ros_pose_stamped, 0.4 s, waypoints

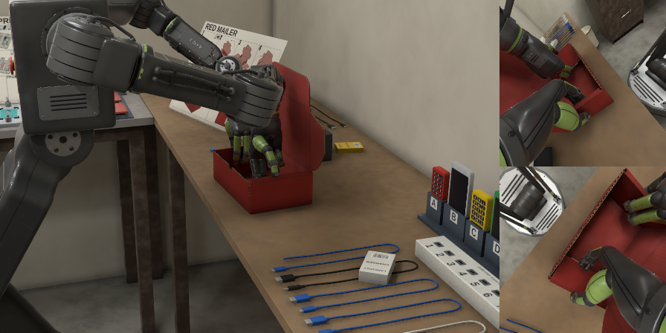R 438 -11 862, 4 -75 -66, -4 66 -75, 54, tips 14 9 124, 23 78 125, 6 77 124, -10 41 63, -21 39 57. L 422 186 844, -1 1 -100, -4 100 1, 3, tips 16 -37 123, 24 -56 123, 5 -55 121, -10 -43 56, -22 -42 51. Base. Camera -49 -1480 1471, 27 90 -35, 96 -29 -1
right_pose: {position: {x: 0.4384, y: -0.0112, z: 0.8617}, orientation: {x: -0.027, y: 0.911, z: -0.411, w: 0.011}}
right_gripper: {position: 0.0538}
right_thumb: {thumb_x: 0.0144, thumb_y: 0.0087, thumb_z: 0.1244}
right_index: {index_x: 0.0232, index_y: 0.0779, index_z: 0.1252}
right_middle: {middle_x: 0.0061, middle_y: 0.0772, middle_z: 0.1243}
right_ring: {ring_x: -0.0098, ring_y: 0.0408, ring_z: 0.0628}
right_little: {little_x: -0.0213, little_y: 0.0395, little_z: 0.0566}
left_pose: {position: {x: 0.4224, y: 0.1857, z: 0.8436}, orientation: {x: 0.021, y: -1.000, z: -0.004, w: 0.003}}
left_gripper: {position: 0.0030}
left_thumb: {thumb_x: 0.0161, thumb_y: -0.0375, thumb_z: 0.1231}
left_index: {index_x: 0.0241, index_y: -0.0560, index_z: 0.1235}
left_middle: {middle_x: 0.0050, middle_y: -0.0550, middle_z: 0.1208}
left_ring: {ring_x: -0.0099, ring_y: -0.0431, ring_z: 0.0559}
left_little: {little_x: -0.0220, little_y: -0.0417, little_z: 0.0508}
base: {forward: 0.0000, left: 0.0000, turn_left: 0.000}

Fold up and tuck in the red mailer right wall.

right_pose: {position: {x: 0.4387, y: -0.0131, z: 0.8559}, orientation: {x: -0.029, y: 0.933, z: -0.358, w: 0.008}}
right_gripper: {position: 0.0390}
right_thumb: {thumb_x: 0.0149, thumb_y: 0.0195, thumb_z: 0.1242}
right_index: {index_x: 0.0229, index_y: 0.0774, index_z: 0.1245}
right_middle: {middle_x: 0.0062, middle_y: 0.0769, middle_z: 0.1243}
right_ring: {ring_x: -0.0099, ring_y: 0.0409, ring_z: 0.0622}
right_little: {little_x: -0.0206, little_y: 0.0393, little_z: 0.0571}
left_pose: {position: {x: 0.4213, y: 0.1862, z: 0.8389}, orientation: {x: 0.021, y: -1.000, z: -0.004, w: 0.005}}
left_gripper: {position: 0.0000}
left_thumb: {thumb_x: 0.0190, thumb_y: -0.0705, thumb_z: 0.1053}
left_index: {index_x: 0.0212, index_y: -0.0431, index_z: 0.1176}
left_middle: {middle_x: 0.0050, middle_y: -0.0371, middle_z: 0.1089}
left_ring: {ring_x: -0.0100, ring_y: -0.0430, ring_z: 0.0560}
left_little: {little_x: -0.0215, little_y: -0.0413, little_z: 0.0515}
